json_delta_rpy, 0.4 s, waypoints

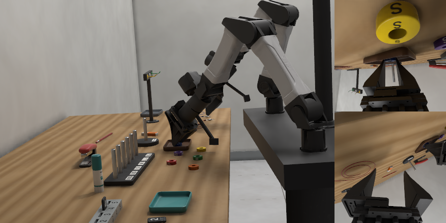R 304 -341 881, 69 32 -65, 10 85 52, 75. L 422 -81 817, 61 -46 -65, 61 80 0, 29. Camera 390 1741 1216, 3 -99 -16, -100 -2 -7

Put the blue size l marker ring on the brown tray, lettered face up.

{"left": {"position": {"x": 0.8, "y": -1.1, "z": 0.0}, "rotation": {"roll": -0.2, "pitch": -0.2, "yaw": 0.0}, "grip": 0.55}}
